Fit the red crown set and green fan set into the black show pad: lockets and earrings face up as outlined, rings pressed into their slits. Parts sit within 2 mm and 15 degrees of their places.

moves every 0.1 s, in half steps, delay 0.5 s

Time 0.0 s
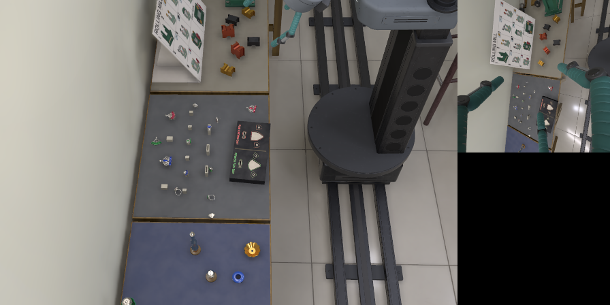C558 R515757516454584529569513571128e559667545

hold
R500504500
R500516500e500516500
R500530500e500532500
R500544500e500542500
R500552500e500544496
R500552500e499544497
R500540500e500540500
R500538500e499540502
R500540500e500540500
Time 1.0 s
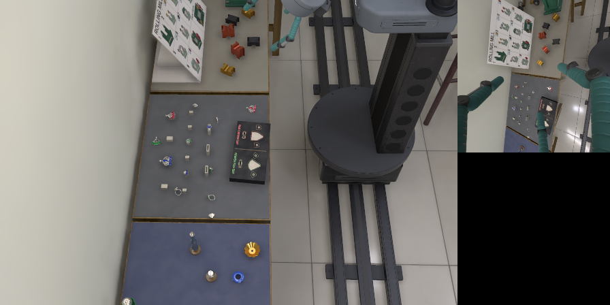C558 R515762516454584529569513571128e559670545

R500540500e500540500
R500538500e501540503
R500540500e499542502
R500538500e500540500
R500528500e502536505
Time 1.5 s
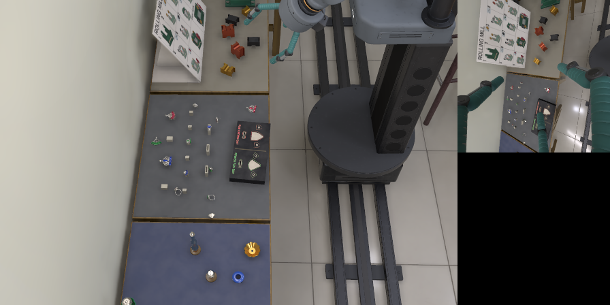C558 R515775516454584529569513571128e559681545

R500514500e502524505
hold
hold
hold
hold
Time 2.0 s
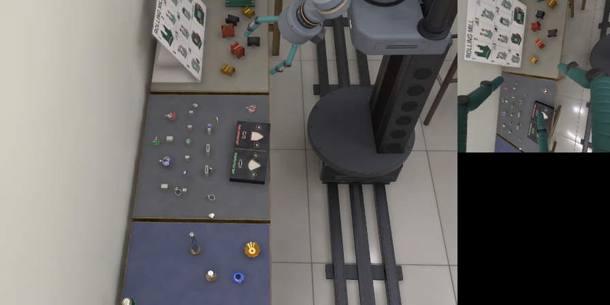C558 R515785517454584529569513571128e559692545

hold
R500500500
Re500510504
R500498500e503518510
Re504524512
